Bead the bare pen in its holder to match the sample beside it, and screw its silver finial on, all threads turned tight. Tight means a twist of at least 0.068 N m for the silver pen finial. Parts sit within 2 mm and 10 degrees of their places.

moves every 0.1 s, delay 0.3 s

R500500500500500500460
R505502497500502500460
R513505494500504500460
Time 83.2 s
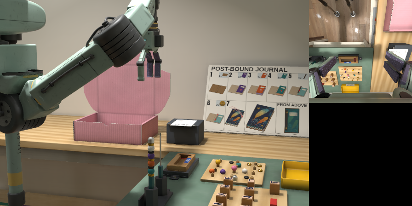C509 R496532583500600500531500595120e479503500

R523509489500508500460
R531513485500511500460
R538515481500513500460
R542517478500514500460
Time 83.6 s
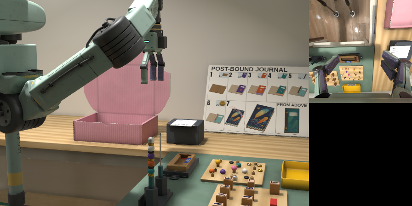C509 R498533582500600500534500594108e479503499

R543518478500515499460
R545518477500516499460
R545517478500515499460
R545518478500515499466
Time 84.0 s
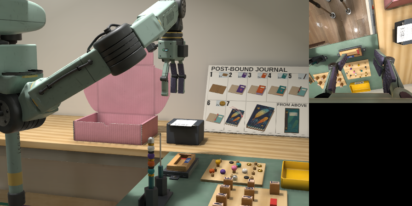C509 R514539574499600500550500586073e480507495

R545518478500516499500
R546518477500516499500
R544518478500515499500
R544518478499515499500
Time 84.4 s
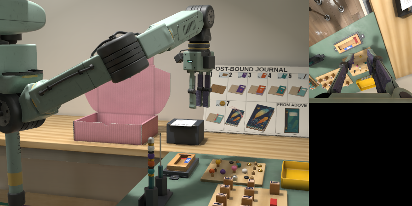C509 R533547564500600500569500573036e481512494

R541516480499515499500
R537515483500514499500
R528514486500512499500
R522514488500510499500
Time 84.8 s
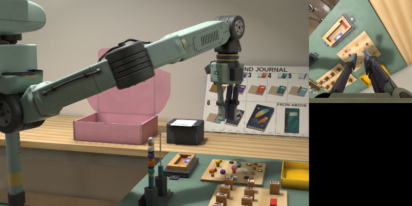C509 R554556552499600500585501552020e485517497

R517517489500509499500
R514523488500508499500
R510523489499507499500
R505517492499505499500
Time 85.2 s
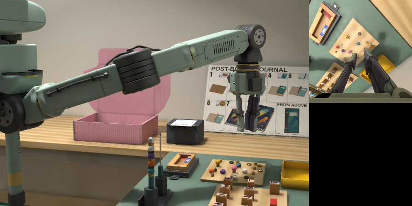C509 R566562546499600500593501537020e489520502

R502509496500503499500
hold
hold
hold
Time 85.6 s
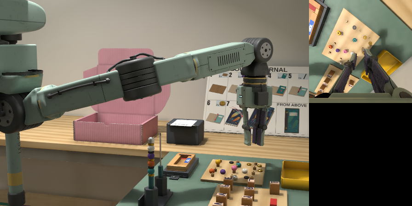C509 R569571541500600500596500528020e490525501

R500500500
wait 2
R503507498
R506515496
R509522494
R510523494
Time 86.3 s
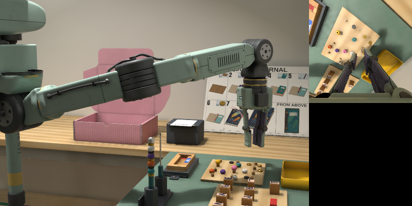C509 R569571541500600500596500528020e490525500

R509519495
R506513497
R503506498500500500500
hold
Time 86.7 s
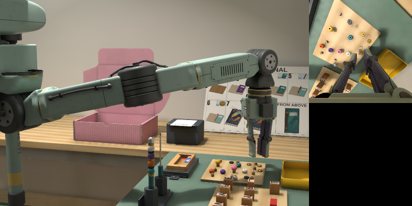C509 R573579539500600500596500528020e491529501

hold
hold
hold
R500501500
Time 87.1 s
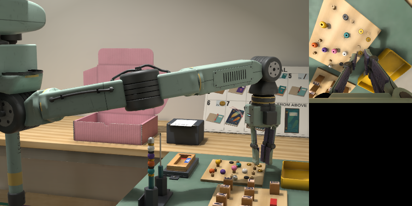C509 R574583538500600500596500528020e492531502

R499503501
R499505501
R500505500
R500505499
R500505500
R500505500
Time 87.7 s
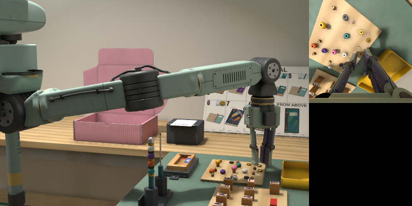C509 R574584538500600500596500528020e492532502

R500505500
R500505500
R500505500
R500504500
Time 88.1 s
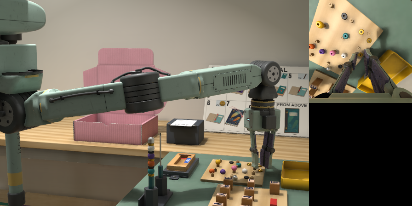C509 R574586538500600500596500528020e492533501

R500504500
R500503500
R500503500
R500504500
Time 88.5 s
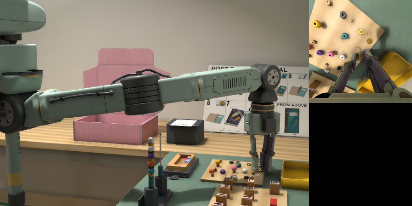C509 R574588538500600500596500528020e492534501

R500500500
hold
hold
hold
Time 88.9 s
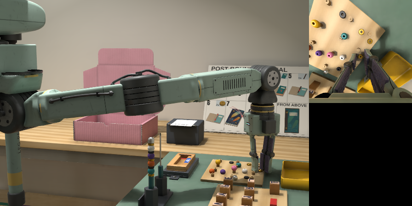C509 R574589538500600500596500528020e492534501

hold
hold
R500500500500500500487
hold
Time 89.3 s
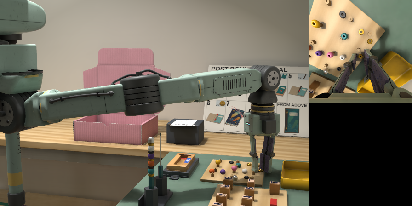C509 R574589538500600500596500528020e492534501

hold
hold
hold
hold
R500497500
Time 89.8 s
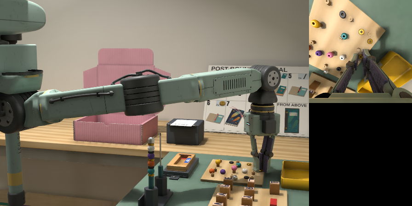C509 R574589538500600500596500528011e492534501

R500489500
R499481500
R496477498500501500500
R492478495500503500500
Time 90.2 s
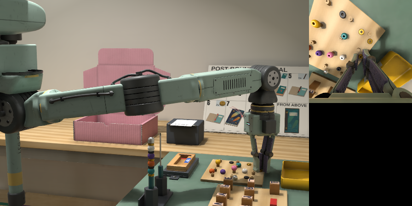C509 R574588538500600500596500528011e492534501

R486481491500507500500
R480483488500512501500
R473480484500515501500
R467476480500517500500
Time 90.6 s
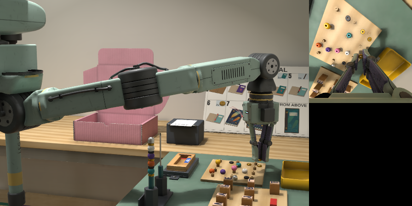C509 R573581538500600500596500526011e491529500

R464475478500518501500
R464475478501518501500
R464474478501518501500
R464474478500518501500
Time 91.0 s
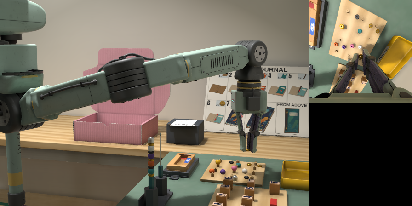C509 R561571531501600500600499505011e482523487

R463474478500519501500
R464475479500519501500
R464474478500518502500
R466476479500518502500
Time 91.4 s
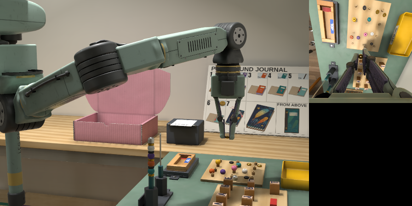C509 R545560522501600500598499478011e469516475

R469479481500518501500
R472483483500516501500
R472487483501514501500
R470491482501513500500
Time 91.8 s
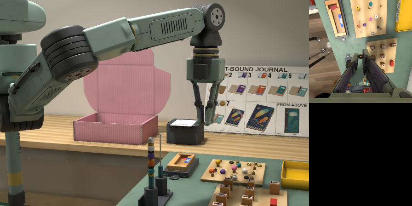C509 R529549513500600500588500452011e454508467

R466494479500514500500e465499485
R464497479500514501500e469510482
R470500482500513501500e474512485
R479503486500510501500
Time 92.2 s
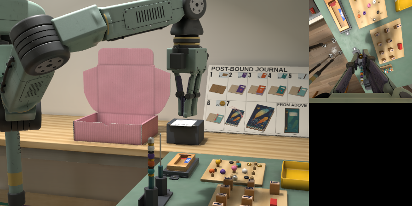C509 R517543506501600500575500434011e440505462

R487507491
R492508495
R497505498
hold
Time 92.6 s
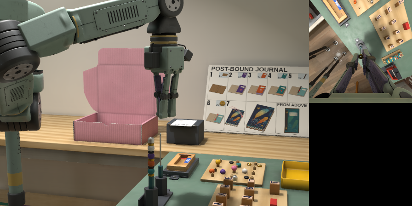C509 R504543498501600500562500421011e428508456

hold
hold
hold
R501501500
R502503500
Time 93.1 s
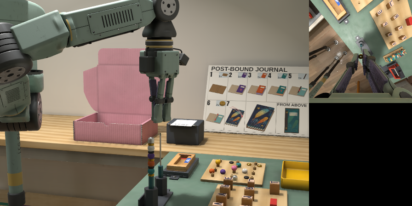C509 R502545497500600500561500421011e426509455

R502505499
R501505500
R500505500
R500505500
R500505500
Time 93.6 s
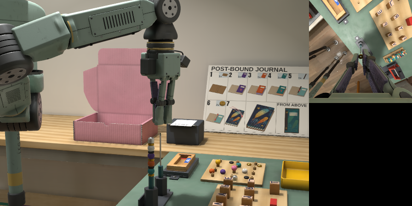C509 R503546497500600500561500421011e426509455

R500505500
R500506500
R500506500
R500505500
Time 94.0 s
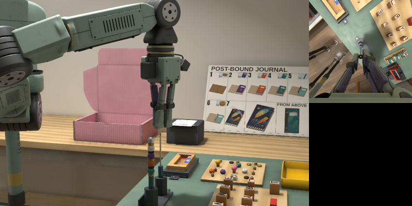C509 R503549497500600500561500421011e426510455

R500505500
R500505500
R500505500
R500505500
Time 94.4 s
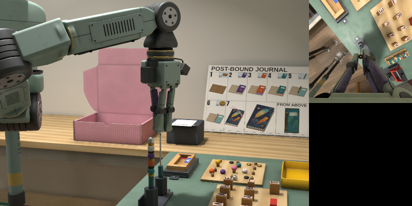C509 R503551497500600500561500421011e426511454

hold
hold
R500501500
R500508500
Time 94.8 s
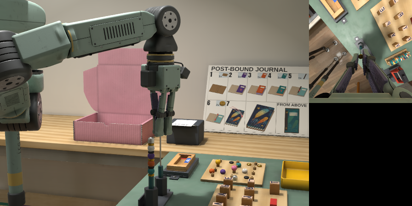C509 R503553497500600500561500421011e426512454

R500516500
R500523500
R500526500
R499527500
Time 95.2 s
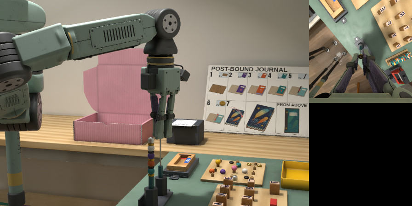C509 R503554497500600500561500421011e426513453

R500525500
R500520500
R500513500500500500510
R500506500500500500509
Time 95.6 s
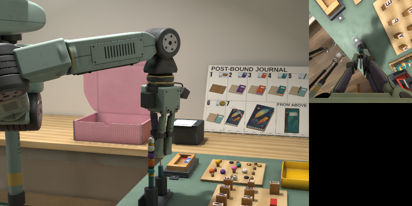C509 R502567497500600500561500421011e426518451

hold
R500500500
hold
hold
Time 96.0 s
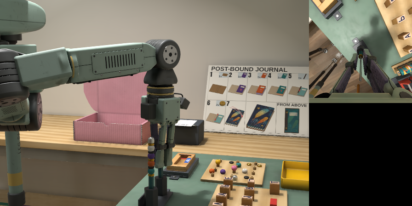C509 R503571497500600500561500421018e426521451

R500490500
R500479500
R500468500
R500460501
R503454503
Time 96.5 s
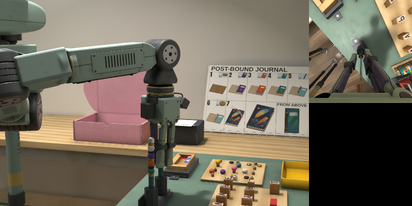C509 R503570497500600500561500421020e426520451

R508455507
R520477518
R531502529500498500500
R538515535
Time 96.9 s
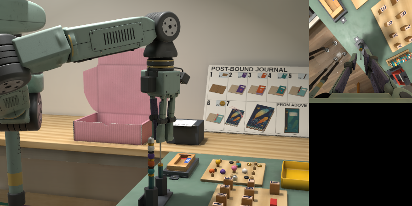C509 R503553497500600500561500421020e426513454

R539517535500498500500
R537518534
R538519535500498499500
R538519535
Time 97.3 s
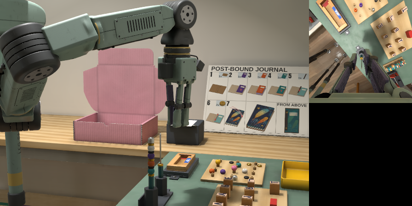C509 R513549506500600500562501422020e441509460

R538518536500498499500
R538518535
R538519535500498499500
R538520535
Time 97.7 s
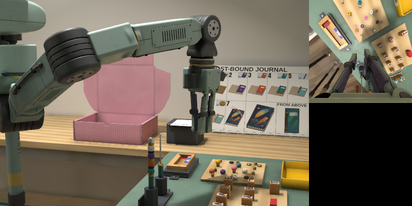C509 R531557522499600500565501424020e460511470

R537519534500498499500
R536520533500498499500
R534522530500498498500
R523528520500498498500
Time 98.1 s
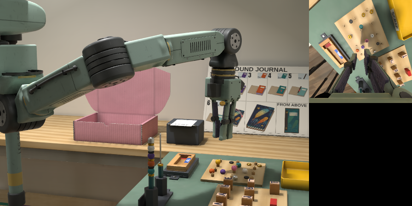C509 R545564535499600500566501425020e476515484

R510531508
R502526501
R499517498500499499500
hold
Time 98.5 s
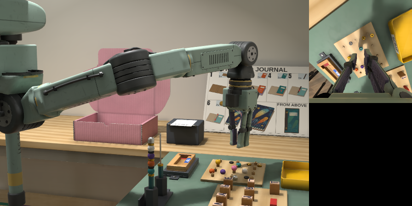C509 R561574549499600500569500427020e487522498

R499503499
hold
hold
hold
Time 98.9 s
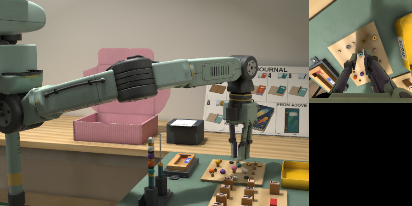C509 R561582549500600500569500428020e488525496

R500501500
R501503500500499500500
R501505499500498500500
R500506500
R500505500
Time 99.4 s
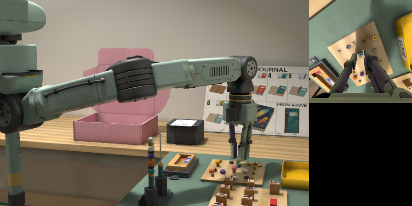C509 R561583549500600500570500428020e488525496

R500505500
R500506500
R500506500
R500505500
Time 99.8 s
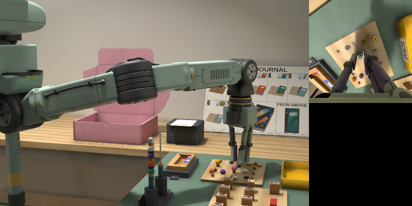C509 R561585549500600500571500429020e488526496

R500505500
R500504500
hold
hold
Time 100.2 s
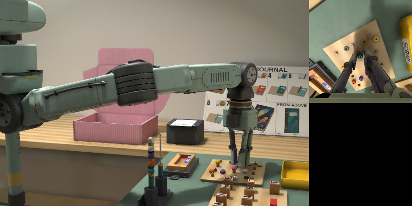C509 R561587549500600500571500429020e488527495

hold
R500500500500500500488
hold
hold
hold
